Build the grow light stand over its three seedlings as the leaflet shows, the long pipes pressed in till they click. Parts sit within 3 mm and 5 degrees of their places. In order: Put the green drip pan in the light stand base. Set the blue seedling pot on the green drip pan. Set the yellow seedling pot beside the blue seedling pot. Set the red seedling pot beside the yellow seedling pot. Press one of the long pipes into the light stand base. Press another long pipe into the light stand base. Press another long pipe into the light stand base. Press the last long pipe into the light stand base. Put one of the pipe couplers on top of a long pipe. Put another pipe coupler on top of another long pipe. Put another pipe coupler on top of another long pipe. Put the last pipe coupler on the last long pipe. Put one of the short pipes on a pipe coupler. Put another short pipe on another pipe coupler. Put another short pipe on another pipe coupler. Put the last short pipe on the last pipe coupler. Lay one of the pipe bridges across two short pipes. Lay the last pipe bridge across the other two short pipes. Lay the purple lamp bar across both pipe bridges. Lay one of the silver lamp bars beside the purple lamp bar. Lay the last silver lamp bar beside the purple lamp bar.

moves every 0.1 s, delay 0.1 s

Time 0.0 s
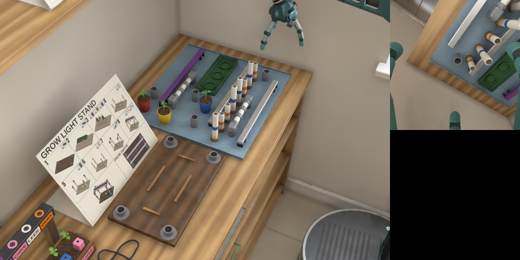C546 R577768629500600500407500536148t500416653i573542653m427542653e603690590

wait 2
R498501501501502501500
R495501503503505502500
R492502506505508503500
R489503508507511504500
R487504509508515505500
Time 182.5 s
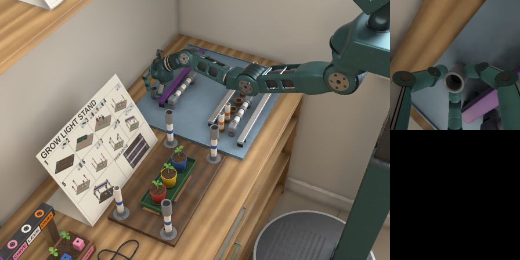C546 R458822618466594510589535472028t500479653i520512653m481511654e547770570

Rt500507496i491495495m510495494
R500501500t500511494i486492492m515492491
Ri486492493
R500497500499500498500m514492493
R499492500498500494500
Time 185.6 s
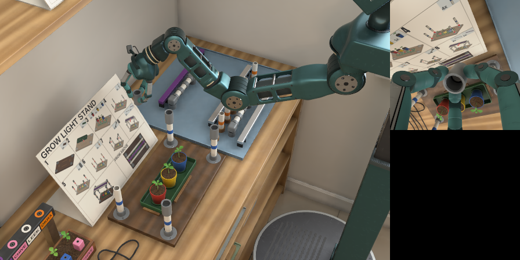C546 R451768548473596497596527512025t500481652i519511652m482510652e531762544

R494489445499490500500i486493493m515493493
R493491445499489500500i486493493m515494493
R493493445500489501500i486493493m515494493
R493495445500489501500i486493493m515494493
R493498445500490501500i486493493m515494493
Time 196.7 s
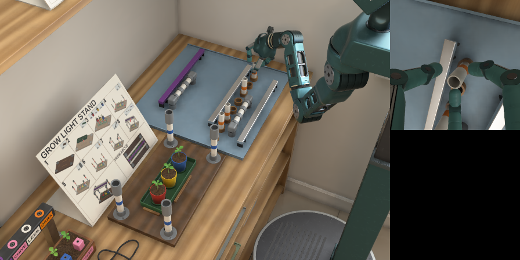C546 R560812645474593524569535437042t500471652i525515652m475515652e599802568

R500505500
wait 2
R500500500t500502500i498499500m502499500
Rt500504500i496498500m504498500
Rt500504500
Rt500504500i496498500m504498500
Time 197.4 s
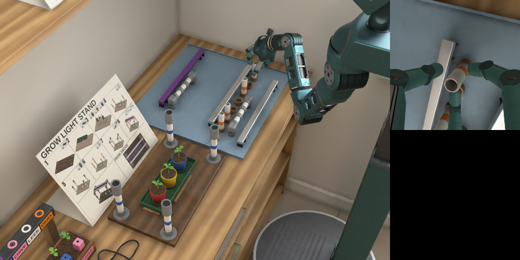C546 R560814645474593525569536437039t500473652i524514652m476514652e599803567

Rt500504500i496498500m504498500
Rt500504500m504498500
Rt500504500i496498500m504498500
Rt500504500i496498500m504498500
Rt500504500i496498500m504498500
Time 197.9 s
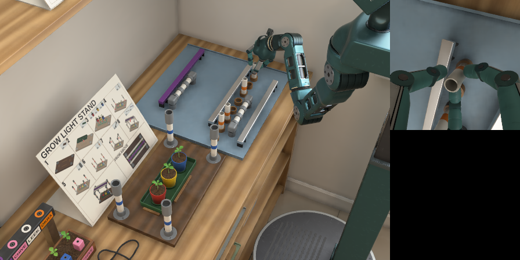C546 R560814645474593524569536437026t500479652i519511652m481511652e599803567

Rt500504500i496498500m504498500
Rt500504500i496498500m504497500
Rt500502499i497498498m504498498
Rt500508496i490494494m511494494
Rt500513493i483490490m518490489
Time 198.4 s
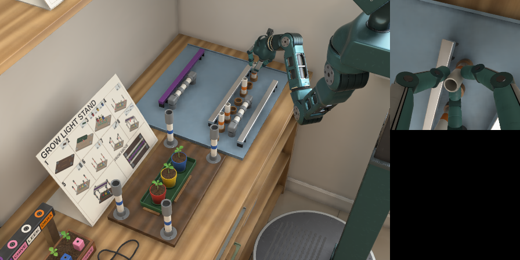C546 R560814645474593524569536437019t500483653i516509652m485509653e599803567

R500500500500500499500t500514492i482490489m519489488
R500496500498500498500
R499491500497500497500t500512494m518490489
R499487501497500496500
R499486501497500497500
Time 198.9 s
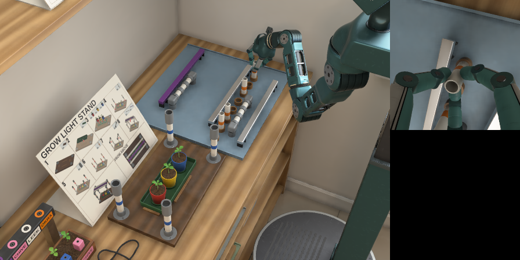C546 R560812645477595522570531436016t500485651i515508651m486508652e598802569

R500483501498500498500
R500483500
R500488499
hold
hold
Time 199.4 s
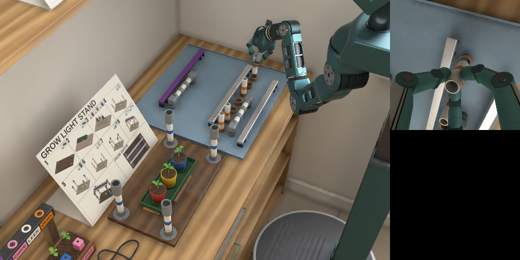C546 R560805645480596520571528435016t500485651i515508651m486508652e596798574

hold
R488490498500498500500
R476480496500495500500
R463476493500492500500
R456479491500491500500
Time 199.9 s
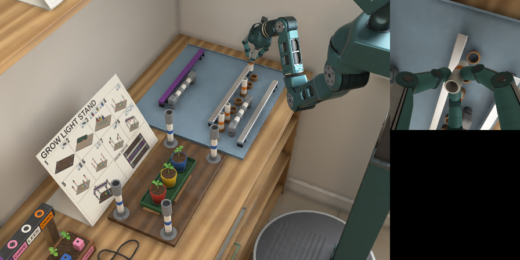C546 R553800644479596519573528438016t500485651i515508651m486508652e593796576

R452481488500490500500
R451482485500490500500
R449483482500490500500
R449485480500490501500
R449486477500490501500
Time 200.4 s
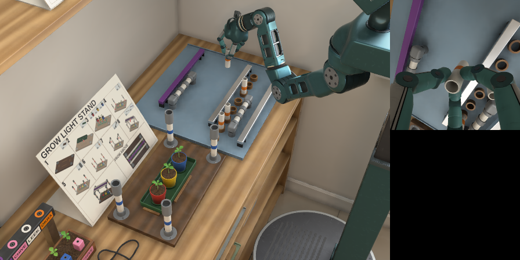C546 R528790637476596515583528452016t500485651i515508651m486508652e580788580

R451486475500490500500
R452486473500489500500
R453488471500489500500
R453488469500490501500
R455488467500490501500
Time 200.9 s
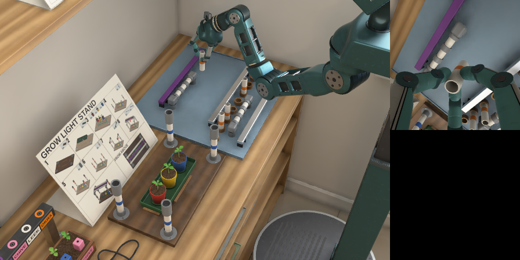C546 R503784623474596510591528469016t500485651i515508651m486508652e565781578

R457489465500490501500i482491490m519491489
R458490463500490500500
R459489461500490500500i482491490m519491489
R461490459499491500500i482491490m519491489
R462490458499491501500t500511495i482491490m519491489
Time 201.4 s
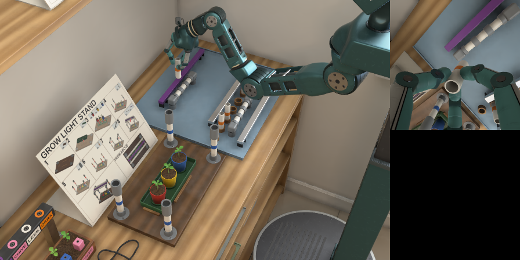C546 R481778604473596505595528485016t500485651i515508651m486508652e552775571

R464491457500490501500i482491490m519491489
R466491456500490500500i482491490m519491489
R468491454500491500500i482491490m519491489
R469492452500491501500i482491490m519491489
R471492451500491501500i482491490m519491489
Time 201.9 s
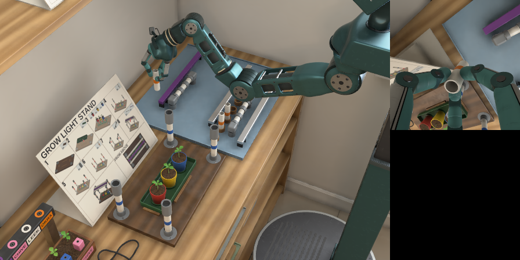C546 R463774581473596500596527501016t500485651i515508651m486508652e541768561

R473492450500491500500i482491490m519491489
R475492450500491500500i482491490m519491489
R477493448500491500500i482491490m519491489
R479493447499491501500i482491490m519491489
R481493446499491501500i482491490m519491489
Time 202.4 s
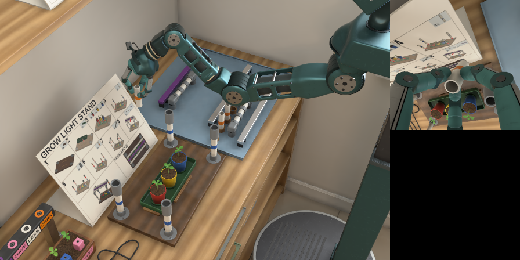C546 R449770555473596496595527516016t500485651i515508651m486508652e532761549

R483494447500491500500i482491490m519491489
R485494446500491500500i482491490m519491489
R487495445500491500500i482491490m519491489
R489496444500491501500i482491490m519491489
R491495444500491501500i482491490m519491489
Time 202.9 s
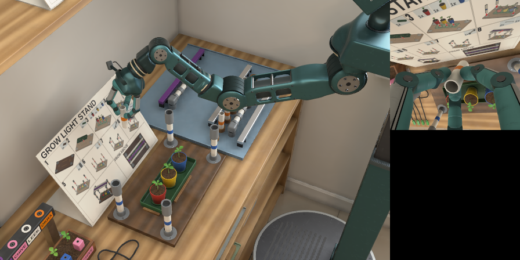C546 R441767527474596491591527531016t500485651i515508651m486508652e527754535

R493496444499491500500i482491490m519491489
R495496444499491500500i482491490m519491489
R497498444500492500500i482491490m519491489
R499499445500492500500i482491490m519491489
R500501447500492500500i482491490m519491489
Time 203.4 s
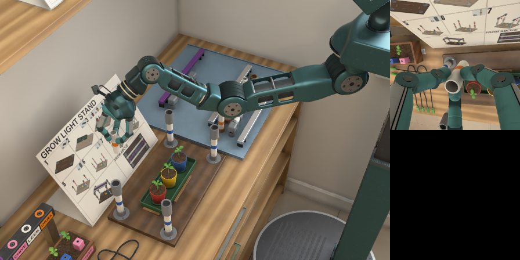C546 R438766498476596487585527545016t500485651i515508651m486508652e525747520

R502503451499493501500i482491490m520491489
R503507458500494501500i482491490m520491489
R503511467500495500500i482491490m520491489
R502507481i482491490m519491489
R501503494i482491490m520491489
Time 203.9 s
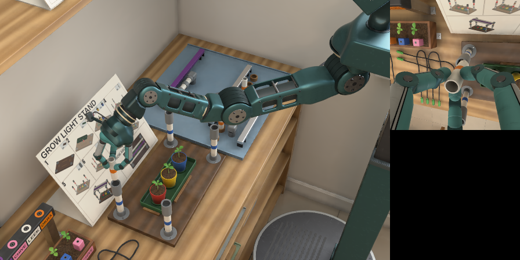C546 R439769476477596485580527554016t500485651i515508651m486508652e526743509

Ri482491490m520491489
Ri482491490m520491489
R500500501i481491490m520492489
R500502500499500501500i481491490m520492489
R500504500i481491489m520492488
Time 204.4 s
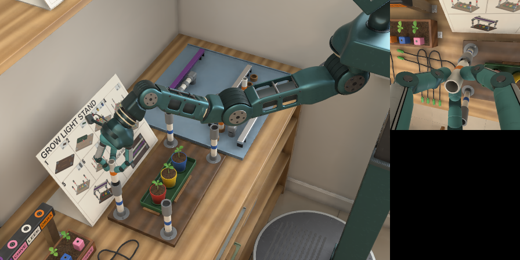C546 R439769476477596484580528554016t500485651i515508652m486508652e526743508

R500506501i481492489m520492488
R500505502499500500500i481492489m520492488
R500506501i481492489m520492488
R500505500i481492490m520492489
R500505500i481492490m520492489
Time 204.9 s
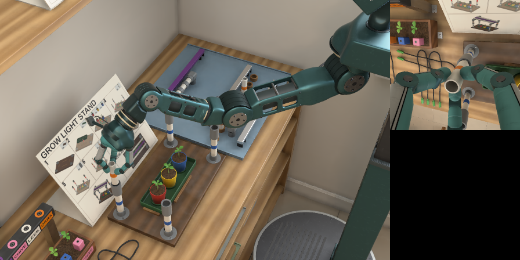C546 R439772476476596483579529553016t500485651i515508652m486508652e527746509

R501505500i481492489m520492488
R500505500i481492489m520492488
R500505500i481492489m520492488
R500505500i481492489m520492488
R501506500i481492490m520492489
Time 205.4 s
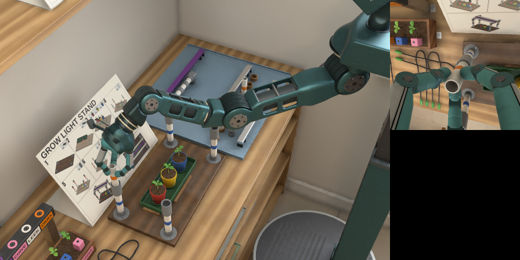C546 R439775476476596483579529554016t500485651i515508652m486508652e527748509

R500506500i481492490m520492489
R500505500i481492489m520492488
R500505500i481492489m520492488
R500505500i481492489m520492488
Ri481492489m520492488
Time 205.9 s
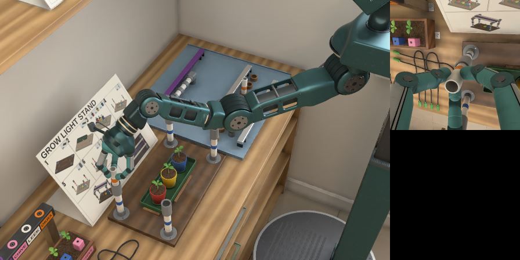C546 R439778476476596483579529554016t500485651i515508652m486508652e527750509

Ri481492490m520492489
Ri481492490m520492489
Ri481492490m520492489
Rt500508496i486494492m515494492
Rt500503499i495498498m505498498
Rt500499500i501500500m499500500
Rt500499500
Rt500498500i501501500m499501500
Rt500498500i502501500m498501500
R500501500t500494500i505503500m495503500
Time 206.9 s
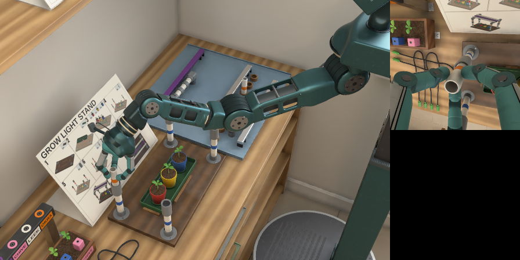C546 R439778476476596483579529554020t500483652i516509652m484509652e527750509

Ri505503500m495503500
Rt500495500
hold
R500498500
R500490500
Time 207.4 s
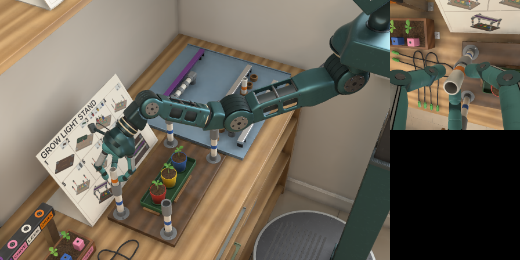C546 R439778476476596483579529554032t500476652i521512652m479512652e527750509

R500481501
R500476501t500500501
R500478501
R500487500
R500495500
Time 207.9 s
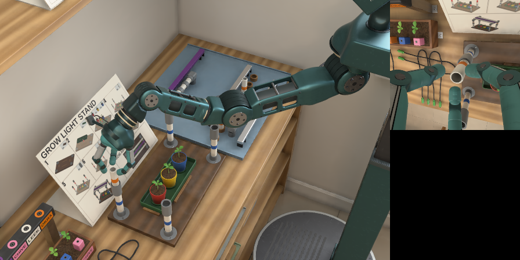C546 R439770476476596483579529553033t500476652i522512652m479512652e526745509

hold
hold
hold
R500497500e501498501
R500492500e501493501
R500485500e501486501
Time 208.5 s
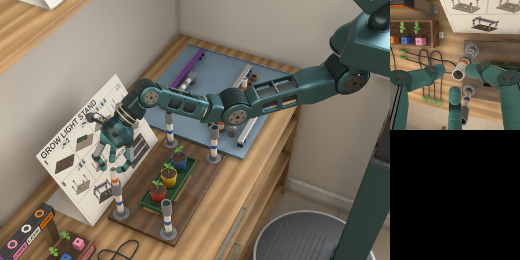C546 R439768476476596483579529553033t500476653i522512652m479512652e526744509

R500479500e501481501
R501474500e500478500
R501476500e500479500
R500480500e500481500
R500485500e501484501
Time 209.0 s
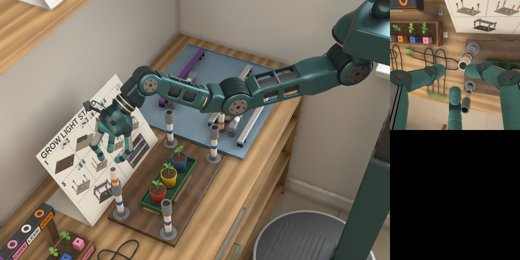C546 R439757476476596483579529553033t500476653i522512652m479512652e526734509

R500483500e500483501
R500483500e501483501
R500481500e500481500
R500482500e501482501
R500480500e500481500
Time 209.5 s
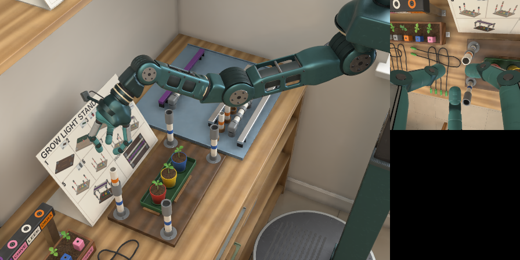C546 R439748476476596483579529553033t500476653i522512652m479512652e526725509

R500483500e501484501
R500484500e500484501
R500485500e501485501
R500483500e501484501
R500483500e501483501
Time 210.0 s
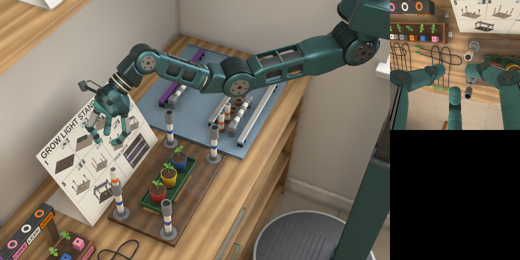C546 R439739476476596483579529553033t500476653i522512652m479512652e526716509

R500482500e501482501
R500481500e501482501
R500482501e501483501
R500482501e501482500
R500481500e501481501
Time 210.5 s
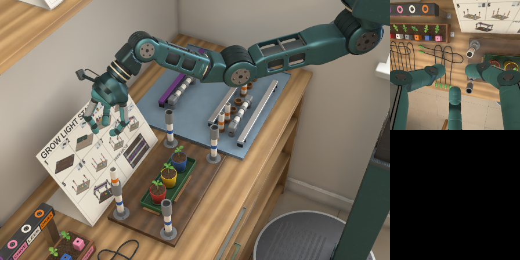C546 R439730476476596483579529553033t500476653i522512652m479512652e526707509

R500483500e501483500
R500488500e502487501
R500494500
R500498500
hold
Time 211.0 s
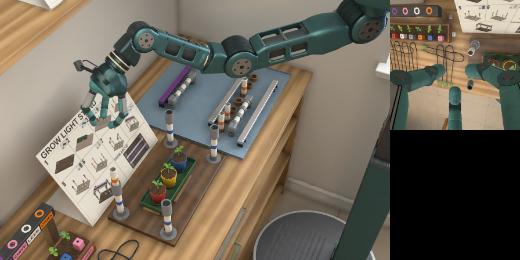C546 R439724476476596483579529553033t500476653i522512652m479512652e526699509

hold
hold
R503505515500502500500
R506513531500505499500
R509520543501506498500
R510520546501507498500
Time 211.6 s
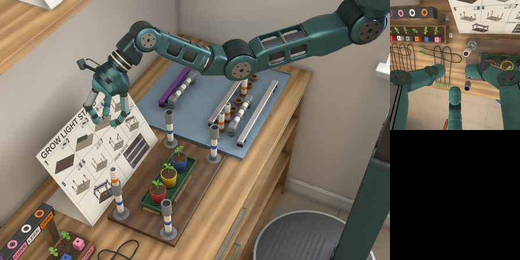C546 R440726481476596484581529551033t500476653i522512652m479512652e527705512

R512522548501507498500
R514523549501508498500
R517523548502508497500
R519524548502508497500
R520524548501508497500
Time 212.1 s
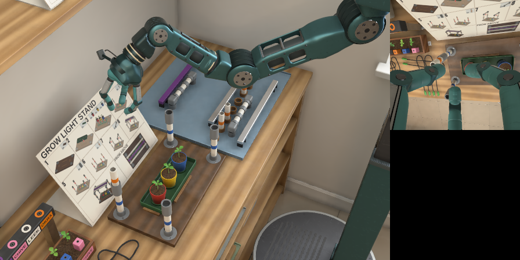C546 R447738506478597489588525540033t500476653i522512652m479512652e532721523

R522525548501508497500
R523525546501508497500
R525525545501508497500
R527525544501509497500
R529526543501509497500
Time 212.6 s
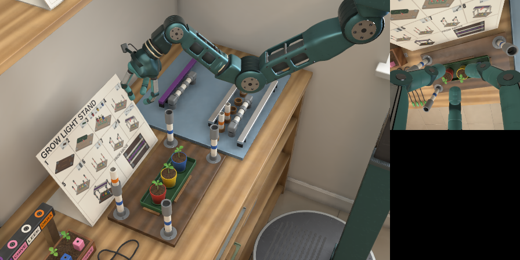C546 R458751530481598493594520528033t500476653i522512652m479512652e541735534

R530526541501509497500
R532526540501509497500
R533527538501509496500
R535527537501509496500
R536527535501509497500
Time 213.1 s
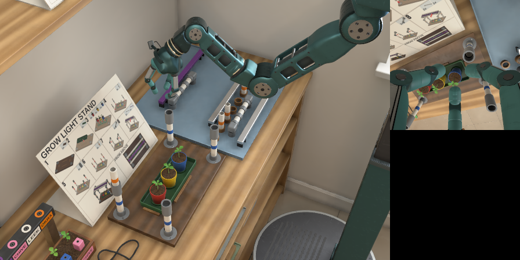C546 R475764552485599497598515512033t500476653i522512652m479512652e554747542

R538528534501509497500
R539528532500509496500
R540528530500509496500
R541528528500509497500
R541529526500510497500
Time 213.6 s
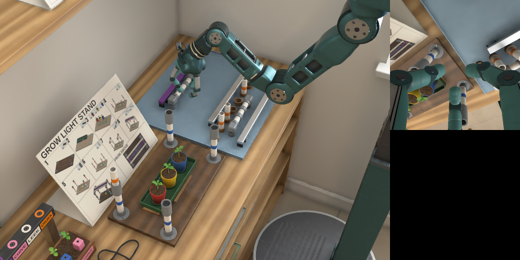C546 R494778569490600499599510496033t500476653i522512652m479512652e569757545

R542529523500510496500
R543529520500509496500
R542528517500509497500
R539526515500509497500
R536523512500508497500
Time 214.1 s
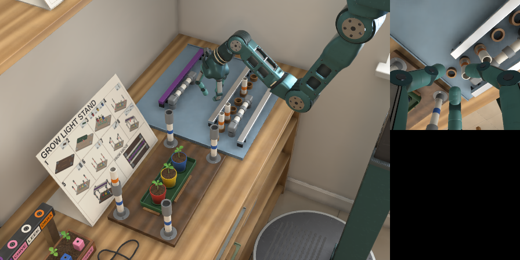C546 R516793580495600500598504479033t500476653i522513652m479512652e586764543

R530520509500507497500
R518512505
R507505502
hold
hold
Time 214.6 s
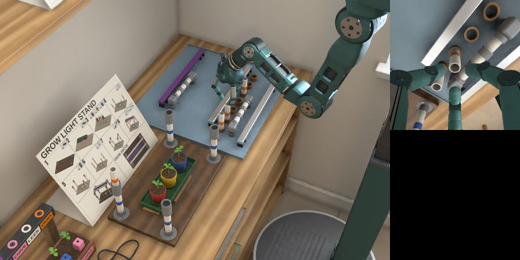C546 R529801584499600500595501470033t500476653i522513652m479512652e594766539

R499507500
R498514500
R499518500501500499500
R499518500
R500517500
